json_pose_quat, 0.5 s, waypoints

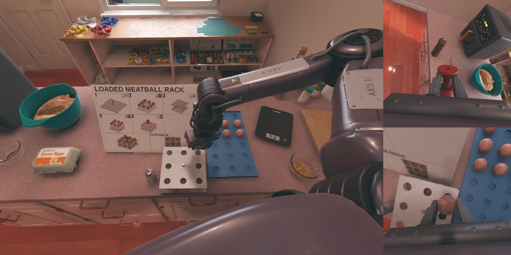R 425 -192 129, 21 -1 -98, -6 -100 0, 39. L 482 505 346, 61 42 -67, 77 -51 38, 21. Base. Head -23 53. Camera 123 -29 691, 55 -24 -80, -40 -92 0
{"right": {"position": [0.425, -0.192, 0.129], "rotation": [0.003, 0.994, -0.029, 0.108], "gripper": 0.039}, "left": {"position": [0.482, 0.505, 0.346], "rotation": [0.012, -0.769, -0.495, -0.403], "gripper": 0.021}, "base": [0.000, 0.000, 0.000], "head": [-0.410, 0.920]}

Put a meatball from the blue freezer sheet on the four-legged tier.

{"right": {"position": [0.456, -0.093, 0.129], "rotation": [-0.006, 0.989, 0.029, 0.145], "gripper": 0.035}, "left": {"position": [0.481, 0.506, 0.346], "gripper": 0.009}}
